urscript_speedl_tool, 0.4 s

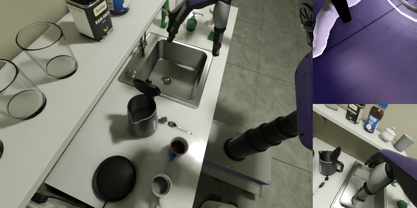R 168 405 498, -6 99 -13, -91 0 41, 162, tips 26 -11 218, 37 176 220, 7 177 219, -22 176 213, -49 175 183. L 63 268 -107, 0 100 0, 93 0 -37, 168, tips 26 19 216, 37 -182 218, 7 -183 219, -22 -184 213, -49 -181 180. Camera 753, 5 88 48, 100 -5 0

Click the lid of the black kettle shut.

speedl(in_tool([0.094, 0.039, 0.136, 0.00, 0.67, 0.15]), a=5) # right
rq_move(19) # right
set_thumb([0.000, -0.023, -0.009]) # right
set_index([0.000, 0.001, -0.004]) # right
set_middle([0.000, -0.005, 0.000]) # right
set_ring([0.000, 0.000, 0.000]) # right
set_little([0.000, 0.000, 0.001]) # right
speedl(in_tool([0.000, 0.000, 0.000, 0.00, 0.00, 0.00]), a=5) # left
rq_move(0) # left
set_thumb([0.000, 0.000, 0.000]) # left
set_index([0.000, 0.000, 0.000]) # left
set_middle([0.000, 0.000, 0.000]) # left
set_ring([0.000, 0.000, 0.000]) # left
set_little([0.000, 0.000, 0.000]) # left
